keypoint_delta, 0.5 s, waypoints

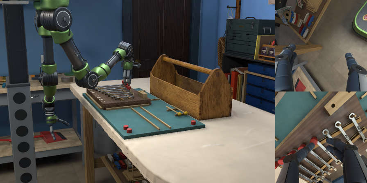R -61 445 2095, -1 100 -5, -25 -5 -97, 30, tips 0 -26 147, 12 21 147, -12 20 146. L -573 864 2322, 49 84 22, -52 49 -70, 126, tips 0 75 145, 12 -74 147, -12 -74 147. Base. Camera 1528, 0 23 97, 100 0 0

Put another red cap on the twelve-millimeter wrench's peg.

R499497497499500496502500504t500502499i500501500m500502500 L499500500 B500500500
